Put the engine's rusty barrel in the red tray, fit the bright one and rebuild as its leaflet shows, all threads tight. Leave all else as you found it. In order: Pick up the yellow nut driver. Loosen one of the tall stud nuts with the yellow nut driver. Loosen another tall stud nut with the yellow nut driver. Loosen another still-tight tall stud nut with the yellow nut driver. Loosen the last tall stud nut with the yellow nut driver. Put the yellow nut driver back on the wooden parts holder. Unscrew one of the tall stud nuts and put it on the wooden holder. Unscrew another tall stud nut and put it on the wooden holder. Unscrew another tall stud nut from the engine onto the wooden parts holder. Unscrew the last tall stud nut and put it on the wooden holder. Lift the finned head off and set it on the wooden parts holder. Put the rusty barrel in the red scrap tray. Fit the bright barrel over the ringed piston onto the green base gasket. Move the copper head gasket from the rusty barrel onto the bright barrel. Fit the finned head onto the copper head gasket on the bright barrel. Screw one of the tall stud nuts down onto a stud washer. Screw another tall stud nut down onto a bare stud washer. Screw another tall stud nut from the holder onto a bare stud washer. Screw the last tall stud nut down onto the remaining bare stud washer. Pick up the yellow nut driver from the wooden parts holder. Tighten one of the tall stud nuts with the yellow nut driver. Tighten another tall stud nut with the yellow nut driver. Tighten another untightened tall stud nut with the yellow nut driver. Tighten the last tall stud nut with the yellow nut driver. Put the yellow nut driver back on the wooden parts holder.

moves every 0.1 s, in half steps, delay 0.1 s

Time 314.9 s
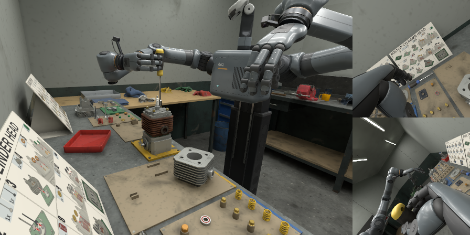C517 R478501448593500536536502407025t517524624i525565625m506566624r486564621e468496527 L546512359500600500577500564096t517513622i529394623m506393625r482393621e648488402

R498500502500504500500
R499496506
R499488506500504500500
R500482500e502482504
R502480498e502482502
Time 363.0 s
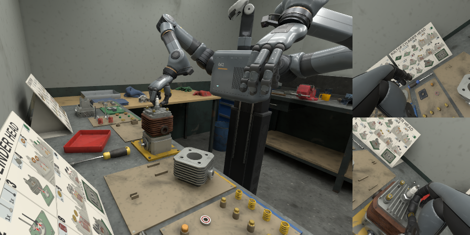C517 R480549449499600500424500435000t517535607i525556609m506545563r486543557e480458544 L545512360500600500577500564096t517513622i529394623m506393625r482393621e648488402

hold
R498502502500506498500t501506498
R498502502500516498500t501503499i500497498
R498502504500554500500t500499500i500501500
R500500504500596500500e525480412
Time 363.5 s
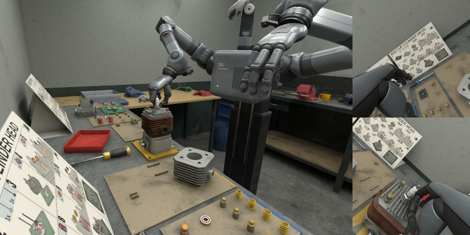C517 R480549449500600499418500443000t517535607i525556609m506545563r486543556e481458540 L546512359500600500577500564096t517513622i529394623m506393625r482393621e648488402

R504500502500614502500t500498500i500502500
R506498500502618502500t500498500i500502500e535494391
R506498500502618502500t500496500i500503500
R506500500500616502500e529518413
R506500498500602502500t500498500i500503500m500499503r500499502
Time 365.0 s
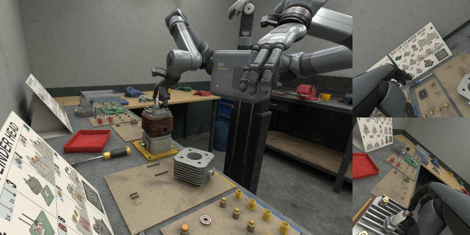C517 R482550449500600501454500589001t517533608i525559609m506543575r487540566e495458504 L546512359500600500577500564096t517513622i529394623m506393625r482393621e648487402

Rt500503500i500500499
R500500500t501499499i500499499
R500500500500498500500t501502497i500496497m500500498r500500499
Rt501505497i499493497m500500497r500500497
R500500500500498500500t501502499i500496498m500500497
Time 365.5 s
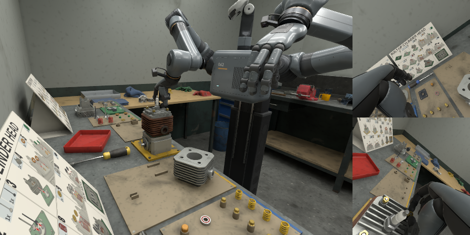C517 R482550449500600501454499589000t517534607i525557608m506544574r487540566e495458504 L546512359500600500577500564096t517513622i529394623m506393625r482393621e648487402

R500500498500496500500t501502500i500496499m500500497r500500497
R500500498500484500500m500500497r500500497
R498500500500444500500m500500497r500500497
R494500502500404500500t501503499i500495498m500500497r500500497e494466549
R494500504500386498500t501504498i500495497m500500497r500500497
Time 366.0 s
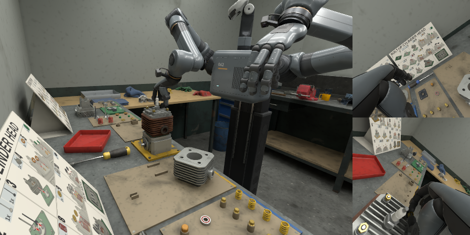C517 R482550449500600501430499571000t517535607i525556609m506544569r487540561e495454510 L546512359500600500577500564096t517513622i529394623m506393625r482393621e648487402

R494500502500382498500t501506498i500494497m500500497e481470580
R494500500500382498500t501507497i500494496m500500497r500501498
R494502500500384498500i499493496
R496502498500384498500t501508497m500501498r500501499e445526613
R496502498500394498500r500501499e437556614
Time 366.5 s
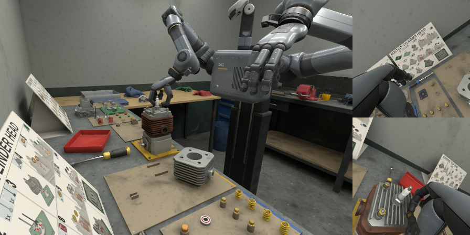C517 R480549449500600501405500469000t517535607i525556608m506544565r487541558e485452535 L546512359500600500577500564096t517513622i529394623m506393625r482393621e648487402

R496502500498436500500r500501499
hold
hold
R498502500500502498500
hold
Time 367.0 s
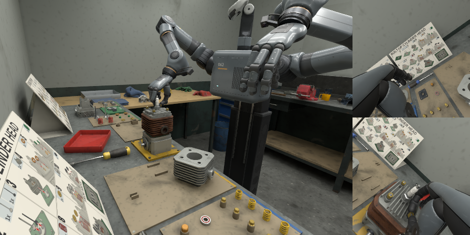C517 R480549449499600500424499434000t516535607i525556609m506545564r487542557e480458544 L546512359500600500577500564096t517513622i529394623m506393625r482393621e648487402

hold
hold
Rt502507497r500501500
R498502502502504500500t501503498i500496498
R498502502502516500500t500499500i500500501r500499500
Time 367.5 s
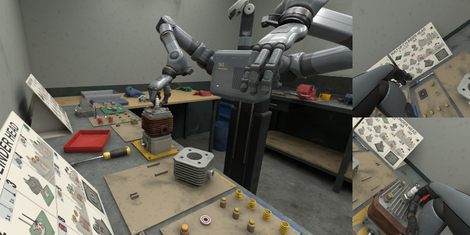C517 R480549449499600500424499435000t516535607i525556609m506545564r486542556e480458545 L546512359500600500577500564096t517513622i529394623m506393625r482393621e648487402

R500502502500556500500i500501500r500499500
R502500504498596500500t500498500i500502500
R504500502500614502500t500498500i500503499e531486395
R508498499500618502500t500497500i500504500
R510496497500618502500t500496500e536506399
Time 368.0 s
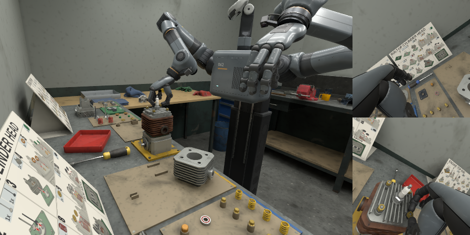C517 R480550450500600500400500502003t516532607i525559609m506545564r487542556e486456524 L546512360500600500577500564096t517513622i529394623m506393625r482393621e648488402

R508498497502614502500i500502500e531516411
R506500498502600502500t501499500i500502500m500499505r500499504e522522430
R506500498500588500500m500498507r500499505
R506500498500576500500m500499507r500499505e536500453
R502498500502546500500m500500506r500500506e543484464
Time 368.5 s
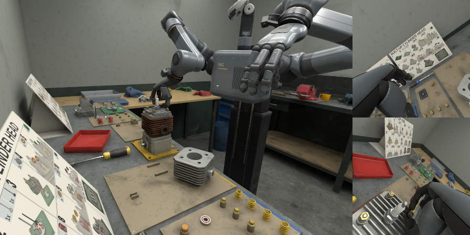C517 R482550449500600500443500582006t517530607i525562609m506543569r487541561e493459506 L546512359500600500577500564096t517513622i529394623m506393625r482393621e648488402

Rm500501504r500500505
Rt501500501m500501503
hold
Rt501502500i500497500r500500501
Rt500505500i500495500
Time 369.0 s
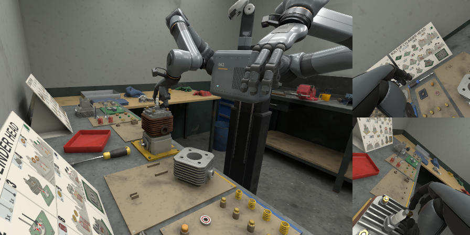C517 R482549449500600501454500589007t517530608i525563609m506544575r487541566e496458504 L546512359500600500577500564096t517513622i529394623m506393625r482393621e648488402

R502500498i500495500
Ri500495500
Rt500502500i500499500
Rt500503500i500500499
Rt500500499i500497498
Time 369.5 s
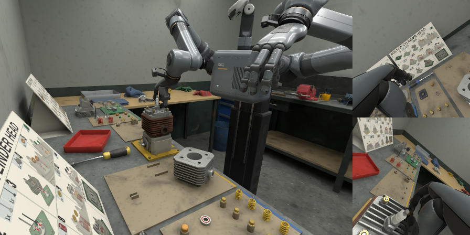C517 R482550449500600501454500589000t517534608i525558610m506544575r487541567e496458504 L546512359500600500577500564096t517513622i529394623m506393625r482393621e648488402

R500500500500498500500t501503498i500493497m500500498r500500498
Rt501506496i499490495m500500497r500500497
R500498500498496500500t501507496m500500497
R500498500500488500500t501508497i499491496m500500497r500500497
R498500500500448500500m500500497r500500497
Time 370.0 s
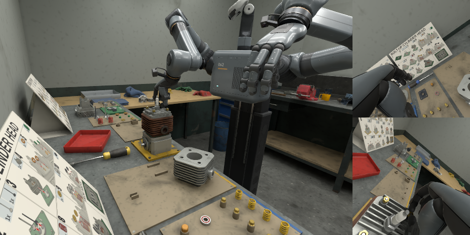C517 R482550449501600500452500588000t517536606i525556609m506544572r487541564e495457505 L546512359500600500577500564096t517513622i529394623m506393625r482393621e648488402

R496500502500406500500m500500497r500500497
R494500502500386500500i499491495m500500497r500500497e489464563
R494500502500382500500m500500497
R494500500500382498500m500500497r500501497
R492502499502384498500e466494599
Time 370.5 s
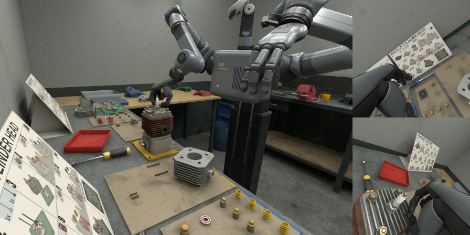C517 R481549450499600500401499515000t516536607i525556609m506544567r487541559e491450523 L546512359500600500577500564096t517513622i529394623m506393625r482393621e648488402

R496502498500382498500t503508496m500500497r500501498e451522610
R498502498500390498500e434556618
R498504498500432498500
R498504500500476500500
hold
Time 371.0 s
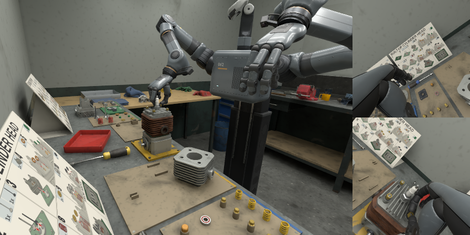C517 R480549449499600500423500436000t516535607i525556609m506544564r487542557e481457543 L545512360500600500577500564096t517513622i529394623m506393625r482393621e648487402

hold
R500500500500500500500
R500500500
hold
hold
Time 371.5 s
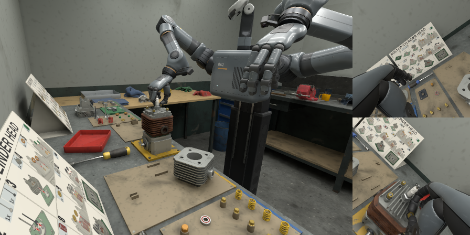C517 R480549449499600500425499434000t516536607i525556609m506544563r487542557e481458544 L546512360500600500577500564096t517513622i529394623m506393625r482393621e648487402

R500500500500506498500t503506497i500492495m500501500r500501499
R500502500500516498500t501503499i500497498
R500502502500556500500t500499500i500501500m500499500r500499500
R502500504500596500500t500499500m500499500r500499501e525480412
R504500502500614502500t500498500i500502500
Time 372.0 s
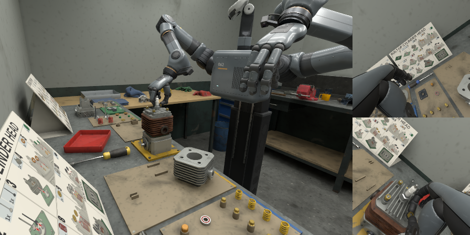C517 R480549449500600500413500450000t516535607i525556609m506545563r486542556e481457540 L546512360500600500577500564096t517513622i529394623m506393625r482393621e648487402

R506500500500618502500t500498500i500502500e537494393
R508500499500618502500t500496500i500504500
R508498499502618502500t500496500
R506498500502614502500t501498500i501504500m500500503r500499503e524526424
R506500498502606502500i500502500m500500506r500499505e539512433
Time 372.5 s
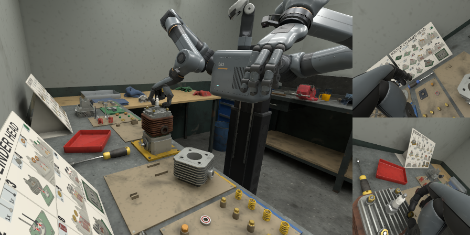C517 R482549450500600500422500562006t516530607i525561609m506544563r487542557e490458510 L546512359500600500577500564096t517513622i529394623m506393625r482393621e649487402

R506500498500572500500m500500506r500498506e540496452
R504496498500530500500t501500501m500500506r500499506
R500496500m500500506r500500504
hold
Rt500502500i500498500r500500501
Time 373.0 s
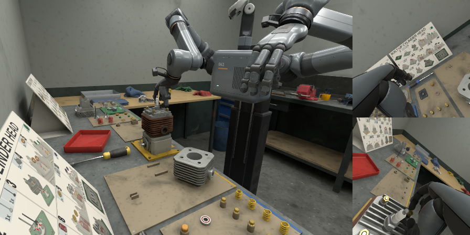C517 R483549449500600500455500589007t517530608i525562609m506544573r487540566e495458504 L546512359500600500577500564096t517513622i529394623m506393625r482393621e649487402

Rt500505500i499495500r500500501
R500500500i500495500
Ri499494500
Rt500503500i500500499
R500500500500498500500t500499499i500498498
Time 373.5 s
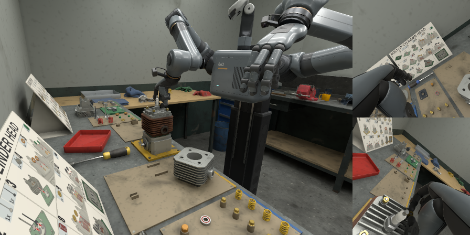C517 R482549449500600500455500589000t517534608i525558610m506544575r487540567e495458505 L546512359500600500577500564096t517513622i529394623m506393625r482393621e649487402

Rt501502498i500495497m500500498r500500498
Rt501504497i499493497m500500497r500500497
R500500500500498500500t501505498m500500497
Rt501506497i500493496m500500497r500500497
R502498498500494500500m500500497r500500497
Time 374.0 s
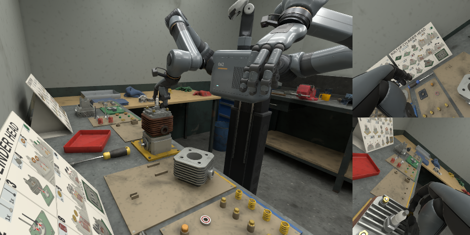C517 R482550449500600500453500588000t517535607i525557609m506544572r487540564e495458505 L546512359500600500577500564096t517513622i529394623m506393625r482393621e649487402

R498498500500456500500t501506498i499493497m500500497r500500497
R496500502500412500500t501504499i499494498m500500497r500500497e496468543
R494498502500388500500t502505499i500493497m500500497
R494500502500382498500t502506498i499493496m500500497r500501497e482470576
R494502500500384498500t502507497i499492495m500500497
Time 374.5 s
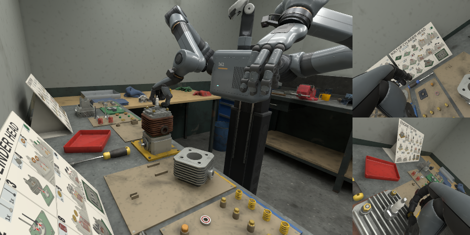C517 R481549450500600500408500540000t516535607i525556609m506544567r487540559e493451517 L546512359500600500577500564096t517513622i529394623m506393625r482393621e649487402

R494502499500384498500
R496502496500382498500t503508496m500501498r500501499
R498502496500386498500e438550618
R498502498500422500500e449556587
hold
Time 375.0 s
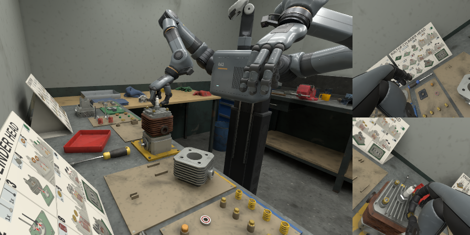C517 R480549449500600500420500440000t516535606i525556609m506545563r487542557e481458544 L546512360500600500577500564096t517513622i529394623m506393625r482393621e648487402

R500502500500496500500
hold
Rt502506498i499493496r500501499
R500502500500504498500t501503499i500497498r500501500
R500502500500512498500t500499500i500501500r500499500
